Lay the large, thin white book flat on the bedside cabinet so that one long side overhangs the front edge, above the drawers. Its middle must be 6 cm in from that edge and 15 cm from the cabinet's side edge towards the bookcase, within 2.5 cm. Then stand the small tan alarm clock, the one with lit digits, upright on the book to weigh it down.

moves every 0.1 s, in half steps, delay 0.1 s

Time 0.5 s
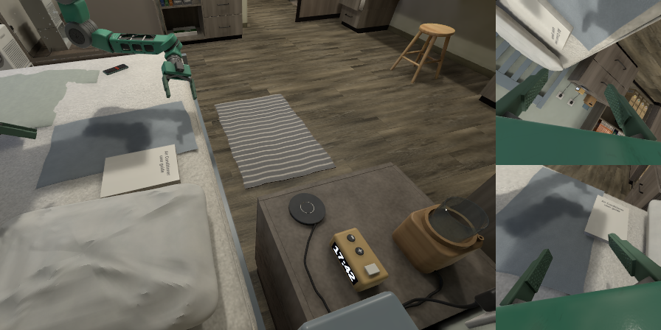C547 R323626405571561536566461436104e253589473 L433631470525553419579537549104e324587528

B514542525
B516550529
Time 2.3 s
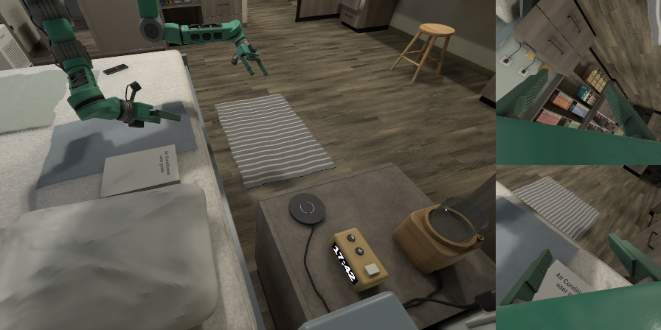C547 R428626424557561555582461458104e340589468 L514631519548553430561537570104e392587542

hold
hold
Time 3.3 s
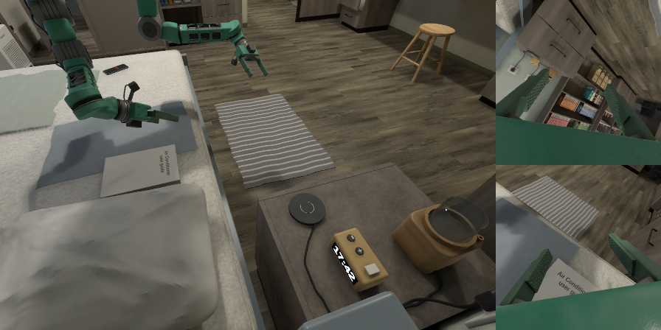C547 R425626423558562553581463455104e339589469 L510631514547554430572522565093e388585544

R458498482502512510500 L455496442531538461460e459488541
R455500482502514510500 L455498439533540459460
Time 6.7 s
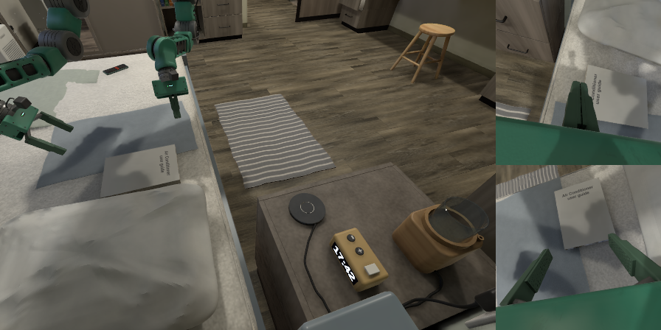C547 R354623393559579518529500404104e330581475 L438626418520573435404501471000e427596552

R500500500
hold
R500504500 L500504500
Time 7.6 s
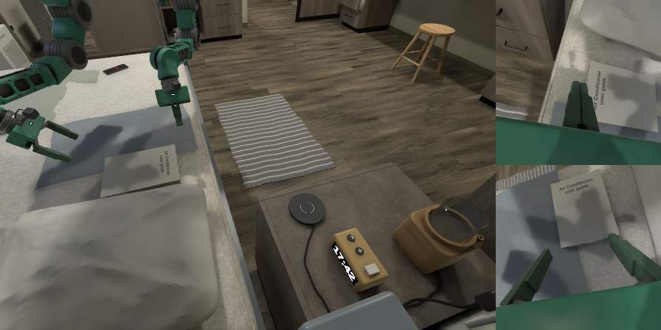C547 R354635393559578518529500404104e330592475 L438637418520573435404500470000e427606553

R500544500e500544500 L500542500e500544500
R500544500e500544500 L500542500e500544500
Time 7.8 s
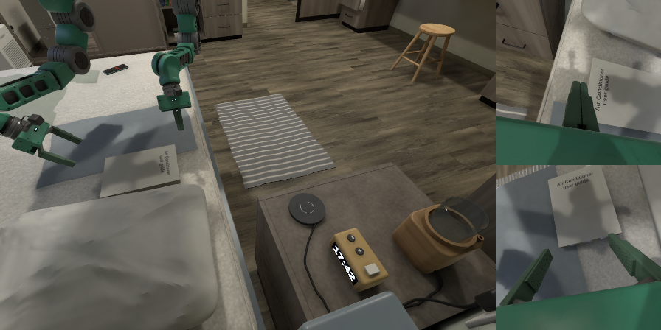C547 R354639393559579518529500404104e330596475 L438642418520573435404500470000e427610553

R500544500e500544500 L500542500e500544500
R500542500e500544500 L500544500e500546500
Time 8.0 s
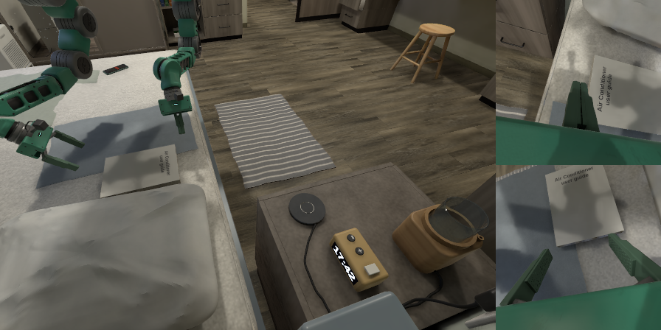C547 R354644393559579518529500404104e330601475 L438646418520573435404500470000e427615553

R500544500e500544500 L500544500e500546500
R500546500e500546500 L500546500e500546500
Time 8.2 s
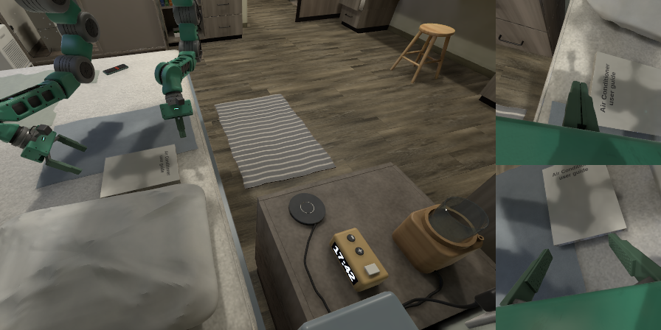C547 R354649393559579518529500404104e330605475 L438651418520573435404500470000e427620553

R500538500e500542500 L500538500e500544500
R500526500e500534500 L500526500e500538500
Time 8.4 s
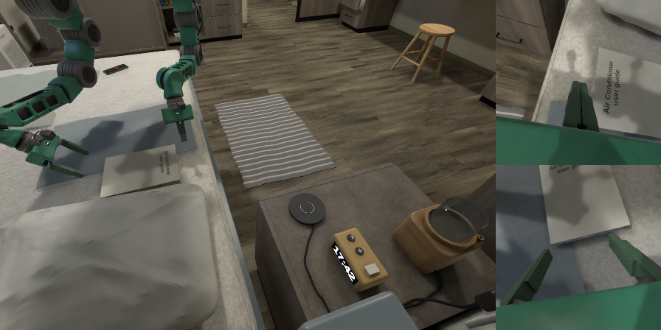C547 R354653393559579518529500404104e330610475 L438655418520573435404500470000e427624553

hold
hold
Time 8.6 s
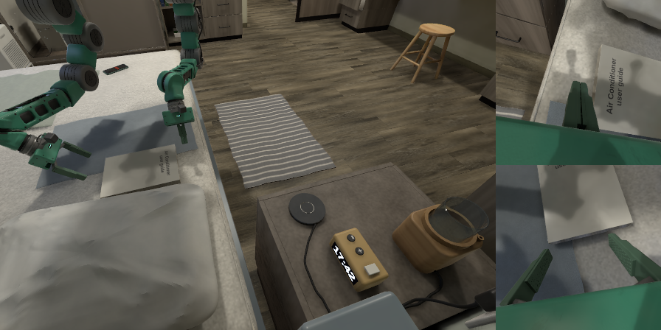C547 R354654393559579518529500404104e330612475 L438657418520573435404500470000e427627553

hold
L500504500
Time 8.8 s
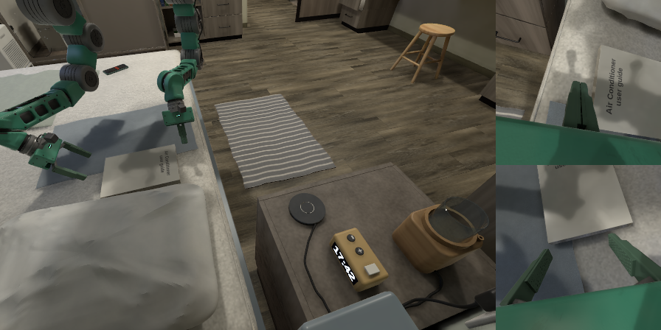C547 R354654393559579518529500404104e330612475 L438656418520573435404500470000e427627553

hold
hold
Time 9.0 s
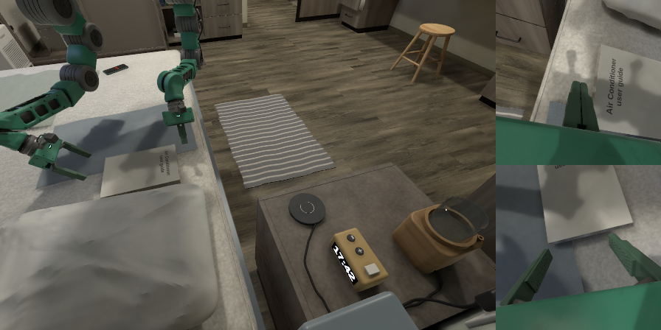C547 R354654393559579518529500404104e330612475 L438657418520573435404500470000e427627553

R500504500 L500504497
R503512500 L497512495
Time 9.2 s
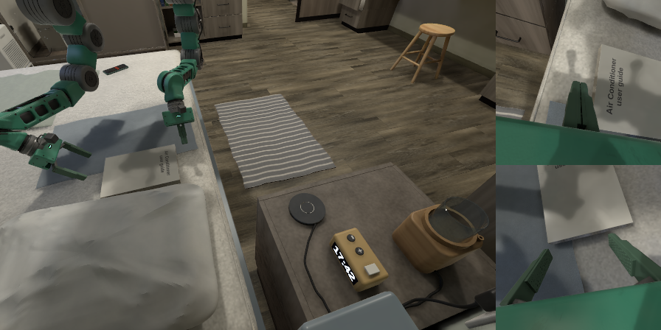C547 R354654393559579518529500404104e330612475 L438657418520573435404500470000e427627552

R506524502 L494524489
R507536504 L490538481
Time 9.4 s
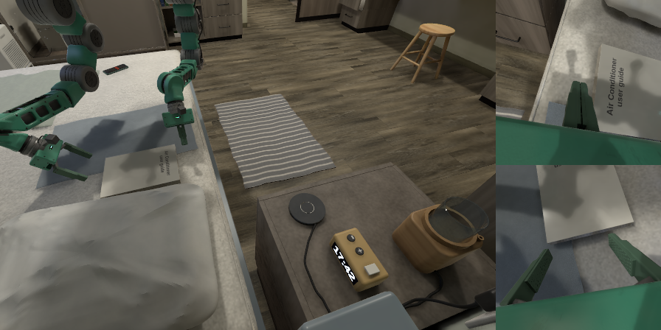C547 R355657393559579518529500404104e330613475 L437659417520573435404500470000e427627552

R510544504499500502500 L487546475
R512548505 L485548474
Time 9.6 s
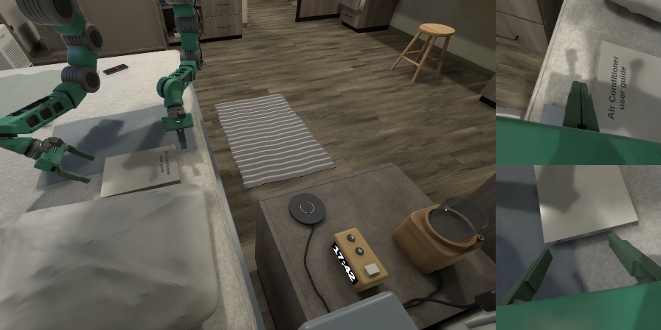C547 R356661393559579518529500404104e330615476 L436664414520573435405500470000e427627550

R513540503 L486540477
R514530505 L483532483
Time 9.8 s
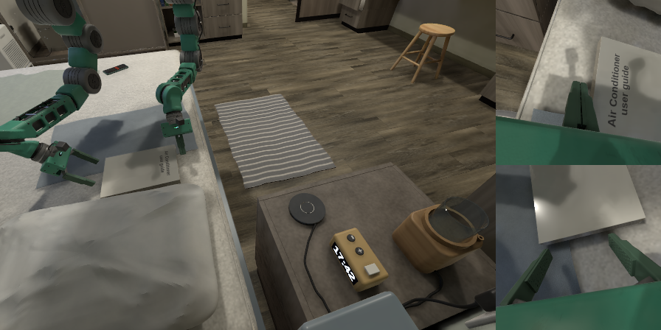C547 R357666394559579518529500404104e330616476 L435668412520573435404500470000e427628547

R517520504 L482518487499502502500
R519510506 L481508491
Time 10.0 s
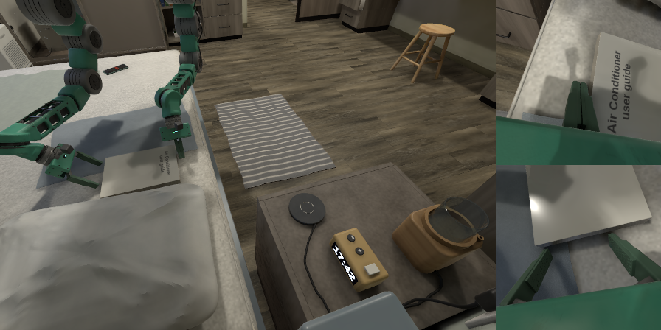C547 R359668394559579518529500404104e330617477 L433670410520573435404500471000e427628546

R518504507 L483504496
R516500506 L484500497
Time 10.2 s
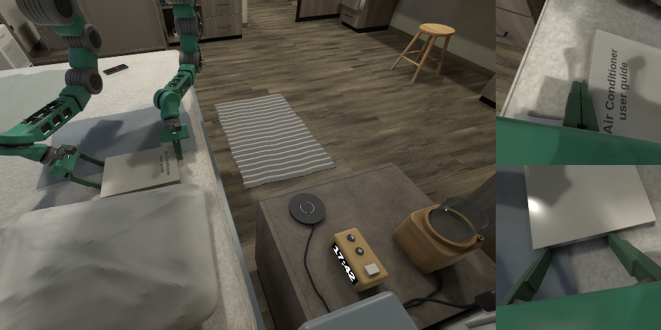C547 R360668395558579518529500404104e331617478 L431671410520573435404500471000e427628546

R516500506 L484500497500500500500
R519502506 L481500497
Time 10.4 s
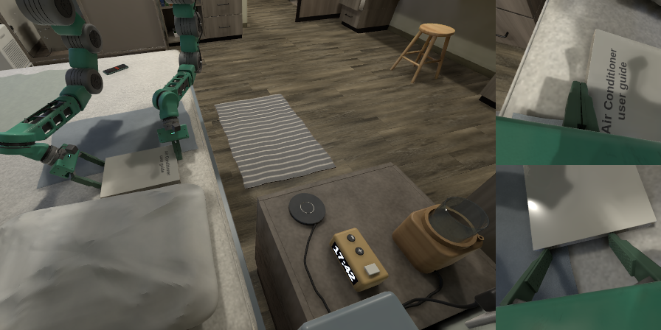C547 R360668395557580517529500404104e331617478 L431671410521573435405501470000e427628545

R519498506 L480496496
R519490506 L480490496
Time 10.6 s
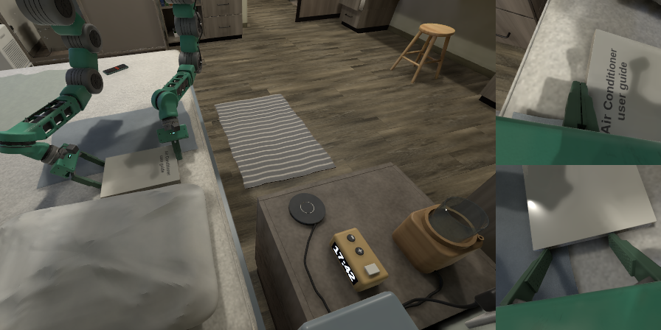C547 R360668395556581517529500404104e331617478 L431671410522573435405502470000e427628545

R519478506 L480478496
R519466506 L480460493
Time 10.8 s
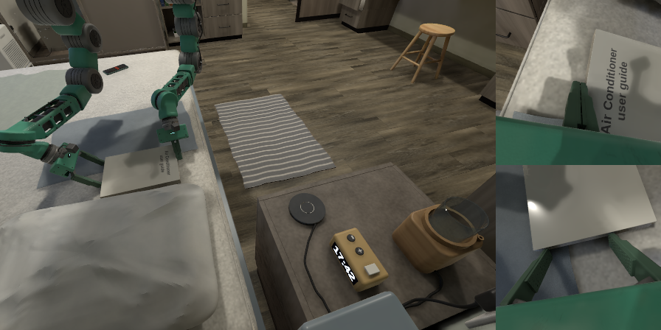C547 R360666395556581518530500405104e331616478 L431670411522573436405502470000e427628545

R519458503 L479446490
R520456501 L482444490
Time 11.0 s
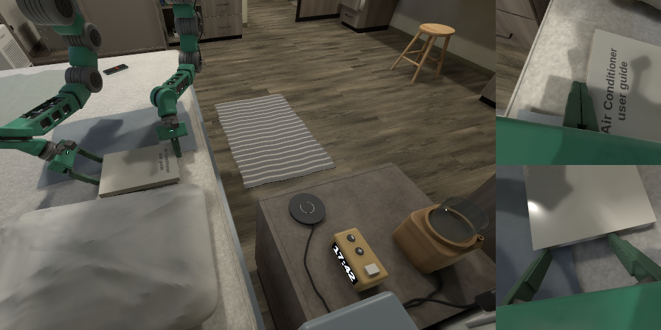C547 R360662395556581517529500404104e331615478 L431665410522573436405502470000e427627545

R520462504 L481454491
R520472504e500498503 L481466491
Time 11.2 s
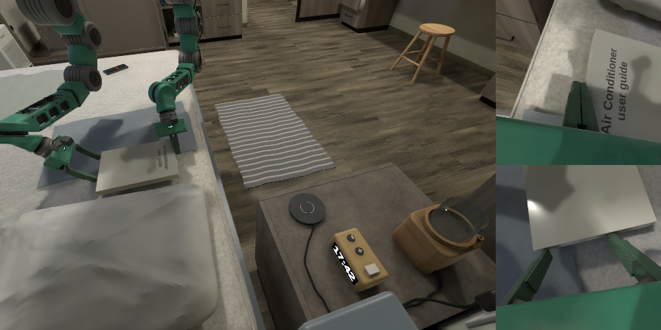C547 R360658395556581517529500404104e331614478 L431661410522573436405502470000e427627545

R519484506e500502500 L480476493
Re500504503
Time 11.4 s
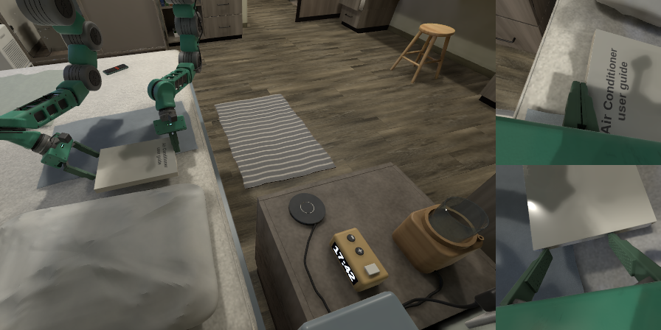C547 R360656395556581517529500404104e331614478 L431660410522573436405502470000e427627544

hold
hold
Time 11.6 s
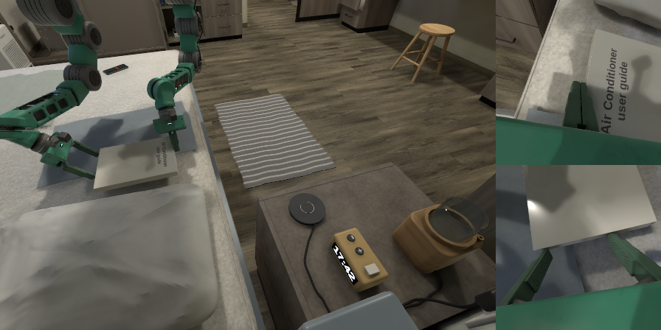C547 R360656395556581517529500404104e331614478 L431659410522573436405502470000e427627544

hold
R524496505 L487488494
R535492509 L494484498
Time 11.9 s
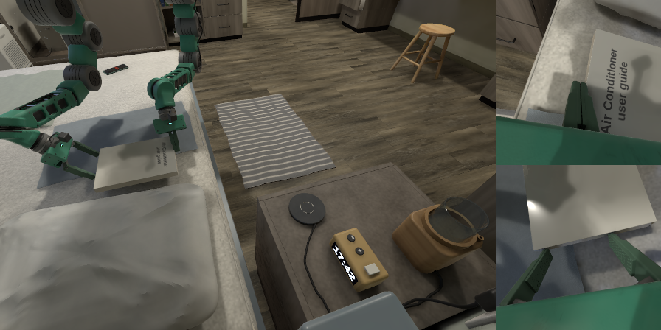C547 R361656395556581517529500404104e331614478 L432659410522573436405502470000e427627544

R551486515 L512478505
R569480521502498491500 L528474514496502505500
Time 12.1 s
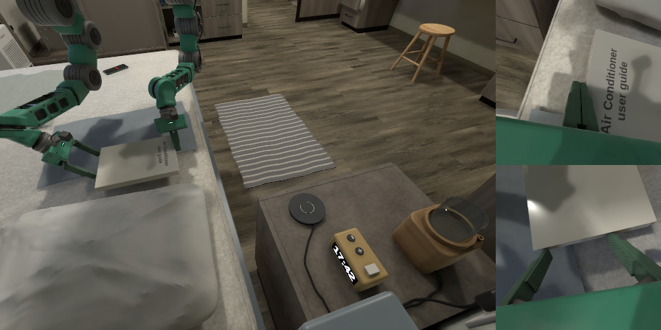C547 R363655396556581517529500404104e331613479 L434658411522573436405502470000e427627545

R590476528 L548468521496500505500
R603474534502498491500 L564466527
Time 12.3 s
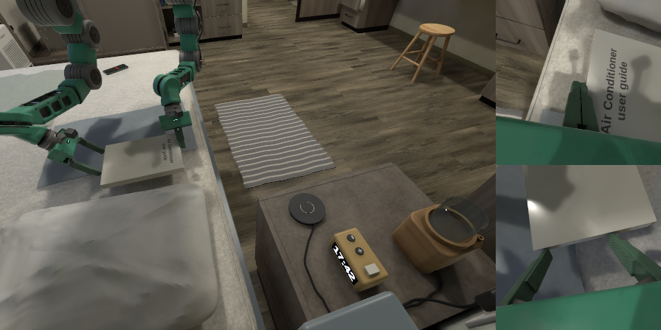C547 R370652398556581518530500405104e331613480 L441656414522573436405502469000e427627548

R613472538502498491500 L574464530497500503500
R619472540502496491500e498508511 L579468534497500503500e498496514
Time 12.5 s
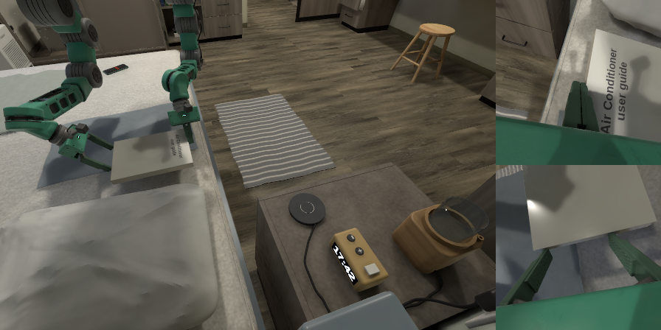C547 R379650402555581518531501405104e331613482 L450653418523574436405502468000e427627551

R622470540 L582470534497500503500
R622472540502496491500 L582474534497500503500
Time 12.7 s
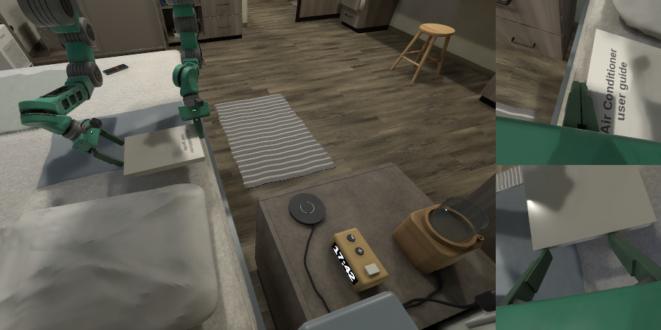C547 R389648405555581519532501405104e331614483 L460650422523574437406502467000e427626553

R623474541 L583476535497500503500
R623480541501496490500 L585480534497500503500
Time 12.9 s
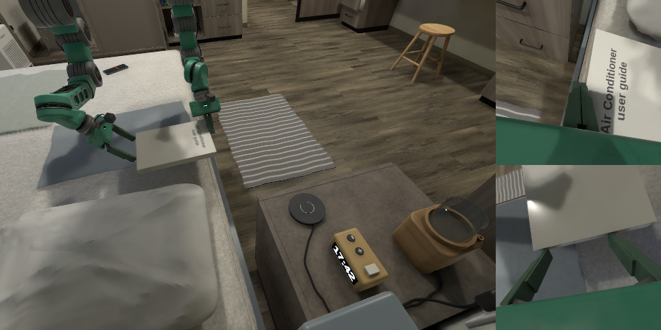C547 R400646409555581520533501406104e331613482 L470648427524574437406502466000e426626554

R626482541501496490500 L585486534497500503500
R626486541502496491500 L585492534497498503500
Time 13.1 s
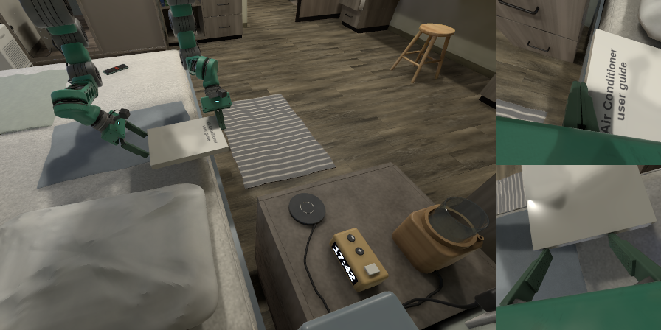C547 R410645412555581520534500406104e332614481 L480647431524574437406501465000e426626553

R626488544502496491500 L586494535
R626490544 L588496537497500503500
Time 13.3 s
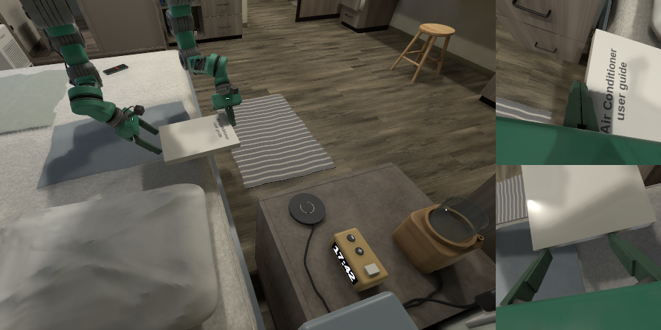C547 R421645416554582521535501406104e334614478 L491647435525574437407501464000e426626552

R628488545504496490500 L588496537496500502500
R626488544504496490500e540506469 L588498537e507498492
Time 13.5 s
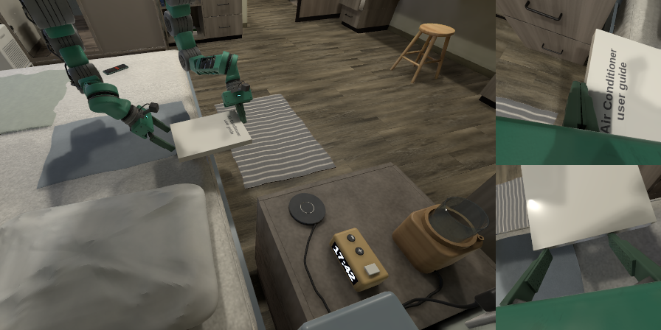C547 R431645420554582521536500407104e337614476 L501647440526574437407501463000e427626550

R626488544502496491500e546506471 L587498534497500503500
R626488544 L587498534497498503500
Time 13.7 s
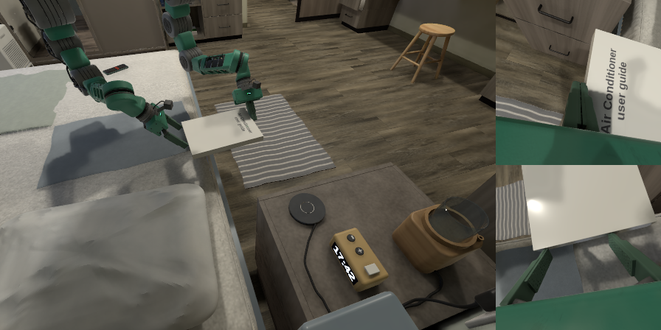C547 R442645423554582522537500407104e341614472 L511647445526573437407501462000e430625548

R628486545504496490500 L587498534
R627486547504496490500 L587498534499500502500
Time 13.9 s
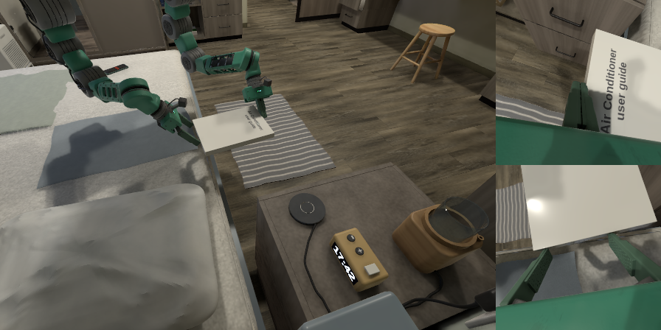C547 R453644427553582522538500408104e347613470 L522647449527573438408501461000e433625545

R627488547 L587500534499500502500
R627486547502496491500 L587500534
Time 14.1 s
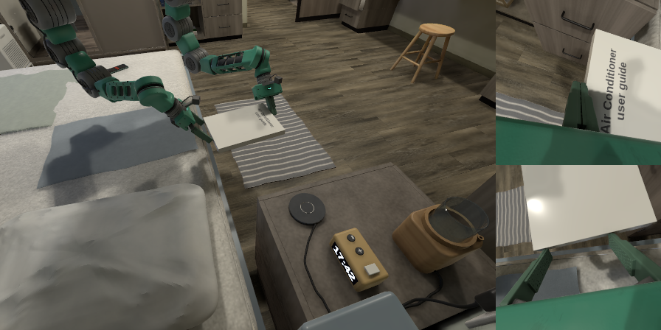C547 R463645430553582523539500408104e353612467 L532647453528574438408501460000e438624543

R627486547 L586500535499500502500
R625484548504496490500 L587500534497498500500
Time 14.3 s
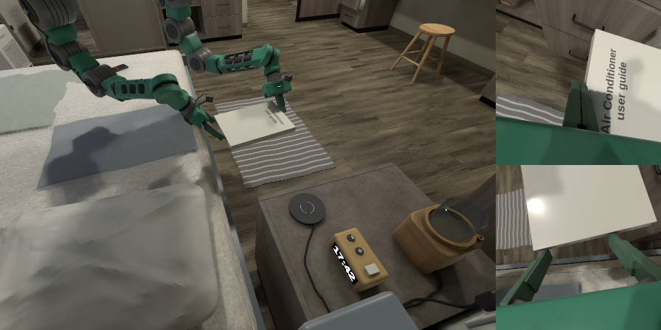C547 R474645434553582523540500408104e360610465 L543647458528574438409501459000e444623541

R625484548 L587502534
R625484548504496490500 L587502534497500503500
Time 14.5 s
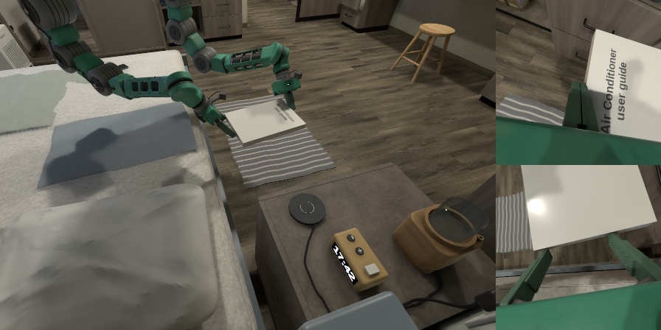C547 R485645438553582524541500409104e368607464 L553647462530573439409501458000e451622539

R622484546 L584500531497500503500
R618484544 L580502530
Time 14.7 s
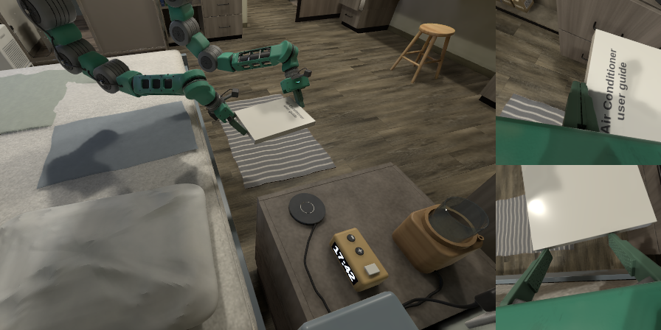C547 R495645441553581525542500409104e376603463 L563647466530573439410501457000e458619538

R602482541502498491500 L566502525499500502500
R585482537502498491500 L548502518
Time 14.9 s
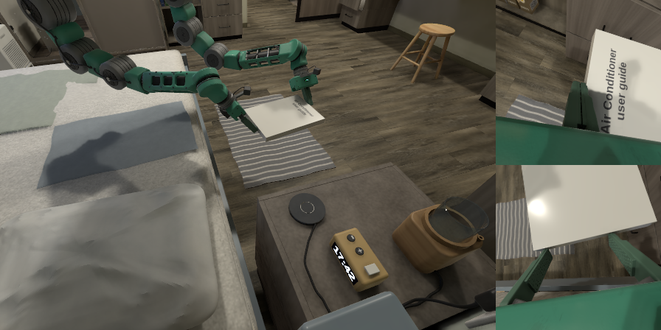C547 R504644444552581525543500410104e383598462 L572647470530573439410501456000e464616538

R563484528 L526504510
R545486521 L508504499
